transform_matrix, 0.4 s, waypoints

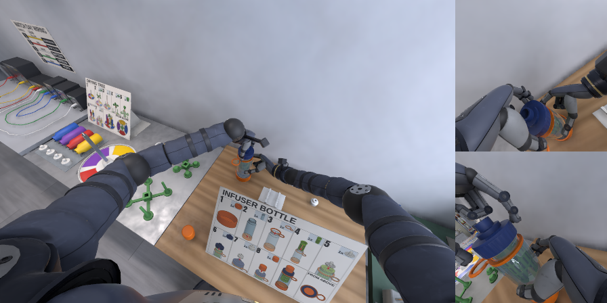R 625 23 93, -15 91 -39, 99 16 0, 62, tips 16 7 124, 24 84 125, 7 84 125, -10 43 56, -22 42 51. L 620 32 199, 0 0 -100, -96 30 0, 78, tips 15 0 124, 24 -93 125, 6 -93 126, -10 -41 64, -21 -39 59. Base. Camera 127 16 751, 65 13 -75, 20 -98 0
right matrix: -0.063 0.987 -0.150 0.625 0.383 0.163 0.909 0.023 0.922 0.000 -0.388 0.093; gripper: 0.062; thumb: 0.016 0.007 0.124; index: 0.024 0.084 0.125; middle: 0.007 0.084 0.125; ring: -0.010 0.043 0.056; little: -0.022 0.042 0.051
left matrix: -0.296 -0.955 -0.002 0.620 -0.955 0.296 -0.004 0.032 0.005 0.001 -1.000 0.199; gripper: 0.078; thumb: 0.015 0.000 0.124; index: 0.024 -0.093 0.125; middle: 0.006 -0.093 0.126; ring: -0.010 -0.041 0.064; little: -0.021 -0.039 0.059
base: 0.000 0.000 0.000

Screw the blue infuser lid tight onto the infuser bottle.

right matrix: -0.063 0.987 -0.150 0.625 0.382 0.163 0.909 0.023 0.922 0.000 -0.388 0.093; gripper: 0.047; thumb: 0.019 0.051 0.114; index: 0.023 0.062 0.121; middle: 0.005 0.063 0.120; ring: -0.011 0.043 0.055; little: -0.021 0.041 0.051
left matrix: 0.475 -0.880 0.000 0.622 -0.880 -0.475 0.000 0.031 0.000 0.000 -1.000 0.198; thumb: 0.015 -0.001 0.124; middle: 0.006 -0.094 0.126; ring: -0.010 -0.041 0.065
